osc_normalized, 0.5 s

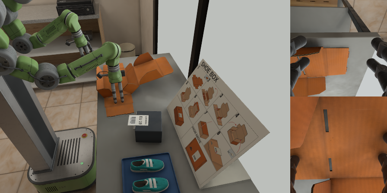R 464 -89 15, 1 0 -100, -2 100 0, 126, tips 19 -74 146, 18 72 146, -18 72 147, -18 -73 146. L 310 216 104, 21 10 -97, -3 99 10, 93, tips 18 55 146, 18 -54 146, -18 -55 146, -18 54 146. Base. Camera 483 -938 658, 12 77 -63, 98 -18 -2

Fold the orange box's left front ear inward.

[0.000, -0.001, -0.005, 0.000, 0.000, 0.000, -1.00, -0.007, 0.015, 0.005, 0.000, 0.000, 0.000, 0.000, 0.000, 0.000, 0.000, 0.000, 0.000, -0.015, 0.002, -0.004, -0.001, -0.005, -0.004, -0.48, 0.000, 0.000, 0.000, 0.000, 0.000, 0.000, 0.000, 0.000, 0.000, 0.000, 0.007, -0.001, 0.000, 0.000, 0.000]
